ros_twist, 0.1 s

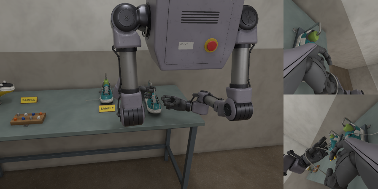R 283 -12 941, -19 98 3, 98 19 -6, 11, tips 15 28 108, 23 65 109, 5 43 74, -11 40 66, -27 37 60. L 336 15 996, -23 -97 0, -91 22 36, 13, tips 15 -27 108, 23 -66 109, 5 -44 74, -11 -40 66, -27 -37 59. Base. Camera -737 297 1496, 89 -16 -43, -17 -99 3

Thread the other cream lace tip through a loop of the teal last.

right_twist: {linear: {x: -0.018, y: 0.027, z: -0.028}, angular: {x: 0.26, y: 0.63, z: 0.04}}
right_gripper: {position: 0.011}
right_thumb: {thumb_x: 0.000, thumb_y: 0.000, thumb_z: 0.000}
right_index: {index_x: 0.000, index_y: 0.000, index_z: 0.000}
right_middle: {middle_x: 0.000, middle_y: 0.000, middle_z: 0.000}
right_ring: {ring_x: 0.000, ring_y: 0.000, ring_z: 0.000}
right_little: {little_x: 0.000, little_y: 0.000, little_z: 0.000}
left_twist: {linear: {x: 0.004, y: -0.006, z: 0.012}, angular: {x: 0.00, y: 0.00, z: 0.00}}
left_gripper: {position: 0.013}
left_thumb: {thumb_x: 0.000, thumb_y: 0.000, thumb_z: 0.000}
left_index: {index_x: 0.000, index_y: 0.000, index_z: 0.000}
left_middle: {middle_x: 0.000, middle_y: 0.000, middle_z: 0.000}
left_ring: {ring_x: 0.000, ring_y: 0.000, ring_z: 0.000}
left_little: {little_x: 0.000, little_y: 0.000, little_z: 0.000}
cmd_vel: {linear: {x: 0.000, y: 0.000}, angular: {z: 0.00}}
